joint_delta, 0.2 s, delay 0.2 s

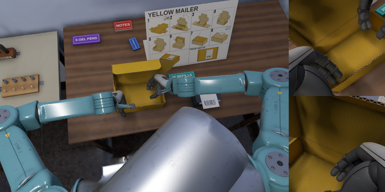R joints 73 41 -99 116 36 -50 103, 423 -48 892, -19 47 -86, 98 3 -20, 30, tips 15 24 124, 21 70 126, 4 69 125. L joints 76 39 -97 124 49 -73 94, 361 81 902, -34 -18 -92, -94 4 34, 40, tips 15 -19 125, 21 -74 126, 4 -74 125. Torso joints 349. Base. Camera 113 44 1736, 33 -7 -94, -17 -99 1

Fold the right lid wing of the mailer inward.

R353708578497433855566501t500500500i500501500m500501500 L512311484262528462416499t500500500i500500500m500500500 B500500500
